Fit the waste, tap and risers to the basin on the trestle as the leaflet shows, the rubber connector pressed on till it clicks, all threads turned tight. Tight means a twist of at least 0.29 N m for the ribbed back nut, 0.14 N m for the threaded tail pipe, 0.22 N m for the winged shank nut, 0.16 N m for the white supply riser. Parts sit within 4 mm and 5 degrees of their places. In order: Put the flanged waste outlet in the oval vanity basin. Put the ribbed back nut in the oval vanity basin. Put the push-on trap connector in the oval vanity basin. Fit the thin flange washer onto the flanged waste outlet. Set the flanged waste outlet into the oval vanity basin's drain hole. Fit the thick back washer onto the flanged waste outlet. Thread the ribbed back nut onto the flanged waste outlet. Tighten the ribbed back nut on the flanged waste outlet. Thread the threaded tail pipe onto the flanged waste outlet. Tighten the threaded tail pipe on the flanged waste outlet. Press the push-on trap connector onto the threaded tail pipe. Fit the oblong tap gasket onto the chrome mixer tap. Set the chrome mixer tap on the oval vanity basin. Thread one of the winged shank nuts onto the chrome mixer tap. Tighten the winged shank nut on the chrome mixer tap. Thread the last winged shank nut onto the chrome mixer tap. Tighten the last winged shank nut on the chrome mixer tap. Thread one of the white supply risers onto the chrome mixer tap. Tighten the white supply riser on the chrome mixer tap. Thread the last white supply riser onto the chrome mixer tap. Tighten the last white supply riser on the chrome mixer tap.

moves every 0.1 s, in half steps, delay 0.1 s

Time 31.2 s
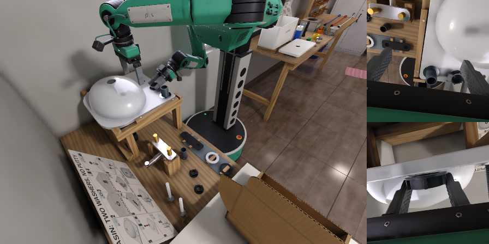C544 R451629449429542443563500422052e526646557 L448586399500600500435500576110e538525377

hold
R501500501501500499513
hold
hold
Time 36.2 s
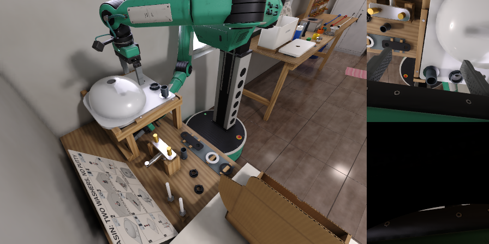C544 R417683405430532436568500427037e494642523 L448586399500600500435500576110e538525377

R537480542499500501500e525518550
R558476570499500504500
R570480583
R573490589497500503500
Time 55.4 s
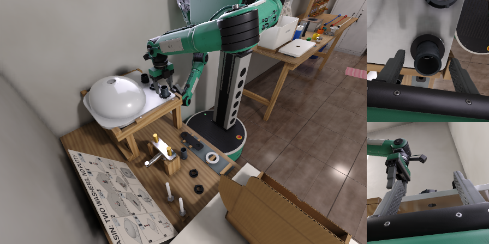C544 R475640478469409472433500574080e526645568 L470624433500600500576500565071e536539375

L501508501
L502506504
hold
hold
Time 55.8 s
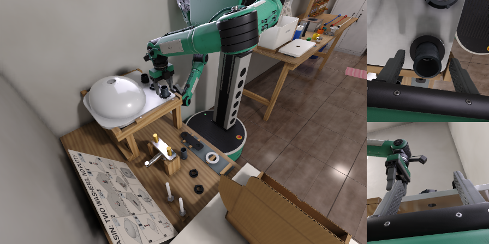C544 R475640477469409472433500574080e526645568 L470626433500600500576500565071e536540375

hold
L500498500499500501460
L500498500499500501460
L501498501500500500467
hold
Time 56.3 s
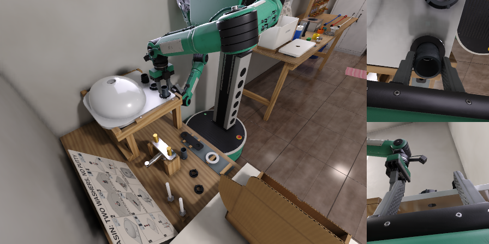C544 R475640478469409472433500574080e526645568 L470626433500600500576500565039e536540375

hold
hold
L505488513
L508466532e488478510
L515460560e477470519
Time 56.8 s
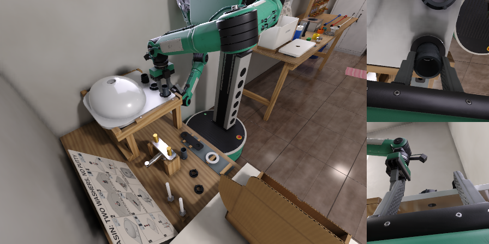C544 R475640477469409472433500574080e526645568 L471624434500600500576500565039e536540375

L522476588
L524492607
L520498611500502500500
L517498608
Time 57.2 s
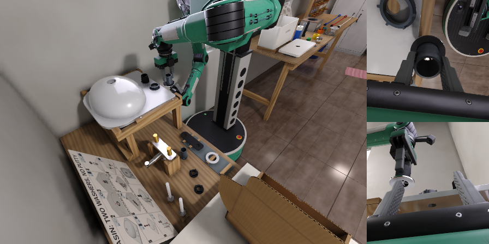C544 R475640478469409472433500574080e527646569 L475620454500600500576500565039e528536381

L510492604
L507500590e443502556
L506518565500498500500
L503524538
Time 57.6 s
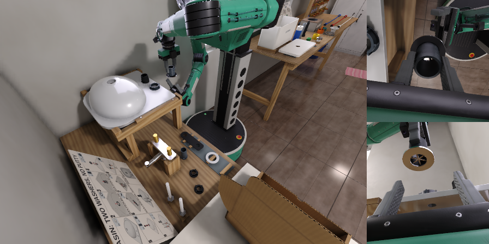C544 R475640478469409472433500574080e526645568 L477620475500600499576501565039e514536394

L502512515
hold
hold
hold
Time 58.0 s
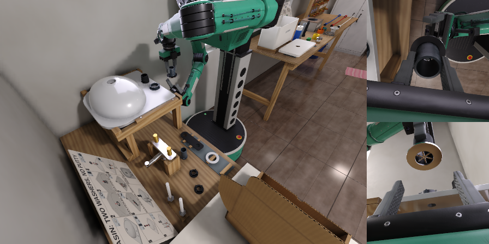C544 R475640478469409472433500574080e526645568 L477623478500600500576500565039e510539397

hold
R503480500
R504460501
R504458501
R503464503
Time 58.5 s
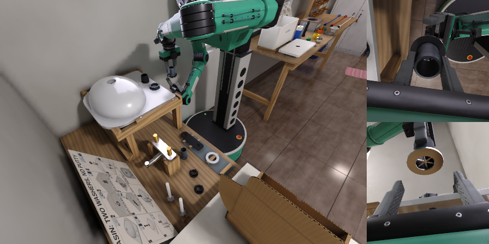C544 R475636478469409472433500574080e528645570 L477623478500600500576500565039e510539397

R501470501
R501478501
R501486501
hold
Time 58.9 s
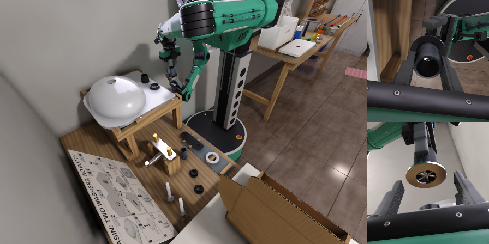C544 R475629478469409472433500574080e529644572 L477623478500600500576500565039e510539397

hold
R503500500
hold
hold
hold
R503498500
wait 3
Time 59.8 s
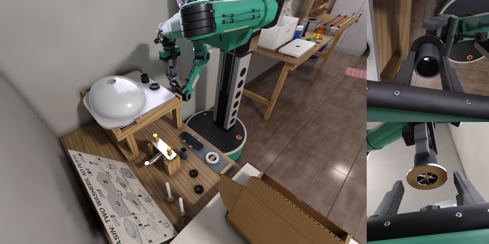C544 R475629477469409472433500574080e530644572 L477623478500600500576500565039e510539397

R503500500500500500470
hold
R501498501
hold
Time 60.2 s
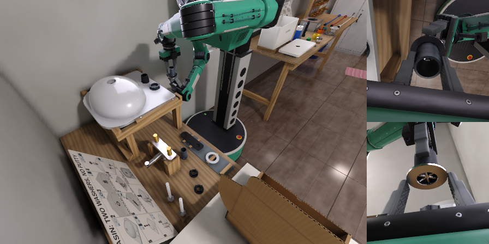C544 R475629477469409472433500574062e530644572 L477623478500600500576500565039e510539397

hold
hold
L501500501500500500539
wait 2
L503498500
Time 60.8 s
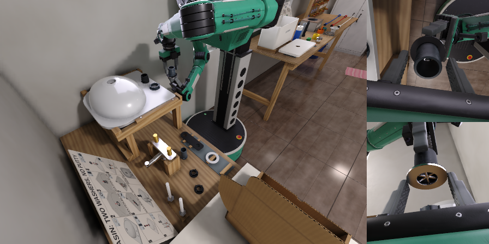C544 R475629477469409472433500574062e530644572 L477623478500600500576500565073e510539397

hold
hold
L494480497
L481448491
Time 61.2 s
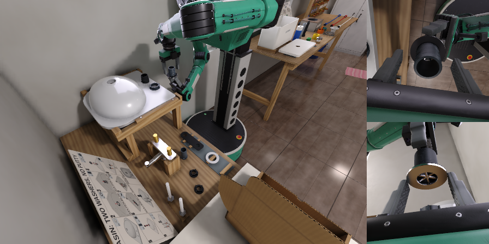C544 R475629477469409472433500574062e530644572 L477622478500600500576500565078e510539397

R501514501503500497500 L458436478501498501500
R499542504509498490500 L430448461
R493550507518498481500 L413462447503498503500e510488493
R488536510526498475500 L408472443503498503500
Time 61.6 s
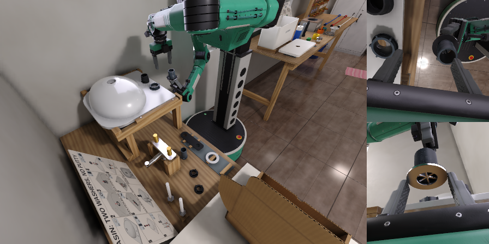C544 R475635478464413467432500574062e530643573 L465610471499600501575500566078e513534395

R486524512530496470500 L410474442
R488522513531496469500 L408474443500502503500
R489524515531496469500 L406474443499504501500e482504519
R489526515531496469500 L406476443497504500500e477500528
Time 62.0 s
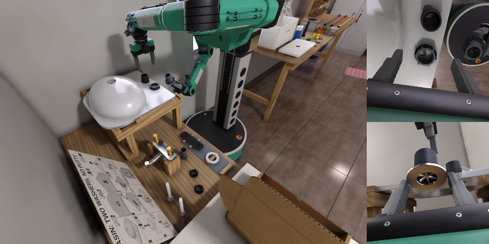C544 R471641480448433447430499571062e537639584 L444605458499600502575500566078e513534395

R489524515530498468500 L406476443497504500500e470506535
R491524516531498469500 L406476443497504500500e466510542
R491526516531496469500 L407476445497504500500e464508551
R491526516531496469500 L410478447497504500500e459510563
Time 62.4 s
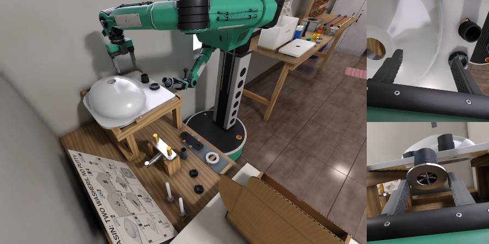C544 R469647483436462433428499569062e545632595 L422599445500600501577499563078e507535403

R496518513524498476500 L419486453497504503500e457518564
R499508507 L435496462497504503500e460522564
R501500501501500499500 L456500474e473512554
R503498500 L483500489e487506526
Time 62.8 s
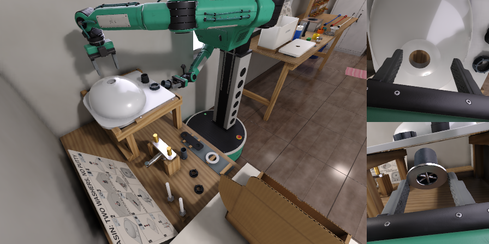C544 R467651485433481428427500568062e550626599 L406597435501600501579499561078e498538416

hold
hold
hold
hold
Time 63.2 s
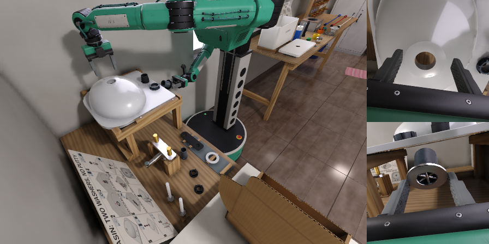C544 R468651485433481428426500568062e550626600 L404597435500600500579500561078e496539419

R469496469
R438492440 L503498500
R426494432
R431498436501500499500
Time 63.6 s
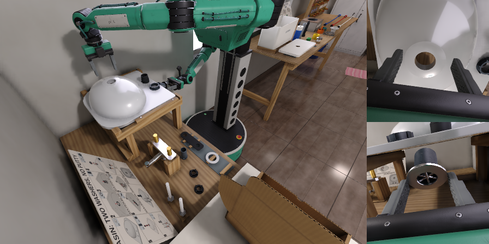C544 R458650477434480428426500568062e546632593 L404597435500600500579500561078e496539419

R434498439
R434498439501500499500
R432498438
R431498439
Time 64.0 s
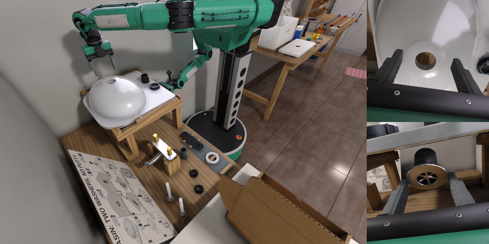C544 R443650463434481428426500568062e535641579 L404597435500600500579500561078e496539419

R431498439
R434498439
R435496441
R438490443497502503500
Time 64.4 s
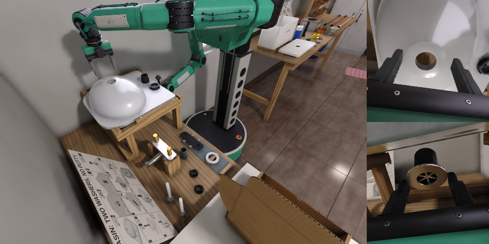C544 R427650449434481428426500568062e522647564 L404598434500600500579500561078e496539419

R454476455488500513500
R472464469478500521500e429504473
R482462478474500522500
R486460482474500525500
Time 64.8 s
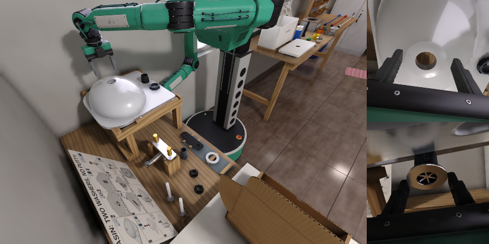C544 R417644440436466431427500568062e508648554 L404598434500600500579500561078e497539419

R486460482474498525500
R485462481474498525500
R484464479474500525500
R482464478473500524500
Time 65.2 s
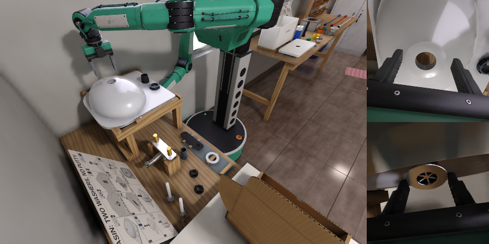C544 R413636436445441440426500568062e495648547 L404598434500600500579500561078e497539419

R482466475473500524500
R483468477474500525500
R484470479476500524500
R486472482477500522500
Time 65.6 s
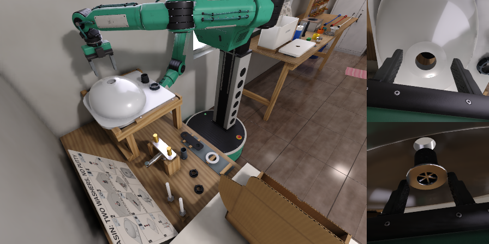C544 R409629431458421455427500568062e483643532 L404598434500600500579500561078e497539419

R489474485477500522500
R494478489480500519500
R497484494488500510500
hold
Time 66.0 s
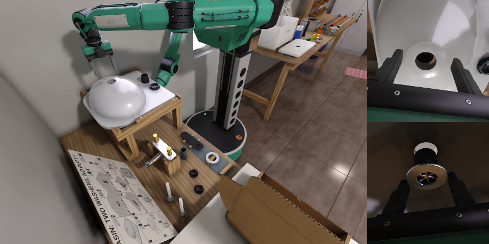C544 R406625428471410468427500568062e471633516 L404598434500600500579500561078e497539419

hold
hold
hold
hold
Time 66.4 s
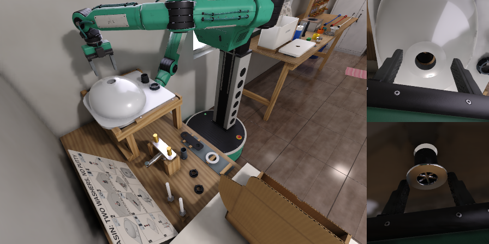C544 R406625428471409469427500568062e470632514 L404597435500600500579500561078e497539419

R503494503
R505492507
R503490506
R503488503
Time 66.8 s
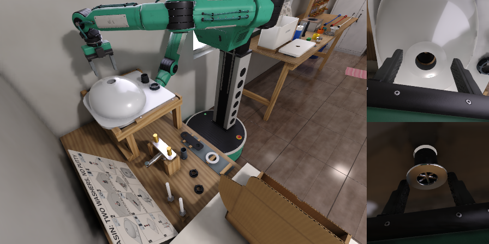C544 R406624429471409469427500568062e471633515 L404598435500600500579500561078e497539419

R503488500
R503490500
hold
R503494503
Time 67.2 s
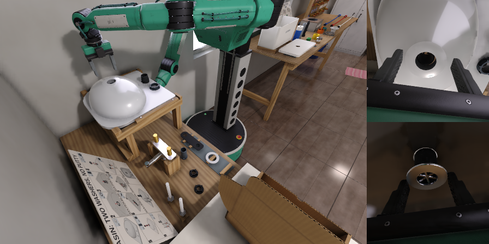C544 R406622428471409469427500568062e471634516 L404598434500600500579500561078e497539419

hold
hold
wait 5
R504480501 L536506476500488500500
R503466500 L569514452501476501500
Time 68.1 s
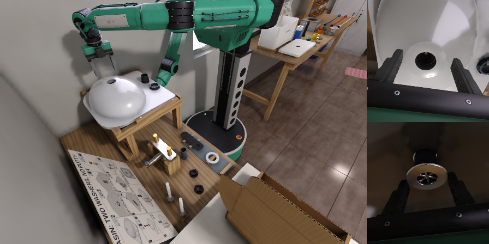C544 R406622429471409469427500568062e471634517 L404598435500600500579500561078e497539419

R504464498 L588518434503470503500e572496389
R503466500 L595524429504466504500e578494395
R503472503 L596530431503464503500
R503478503 L596532431504464501500
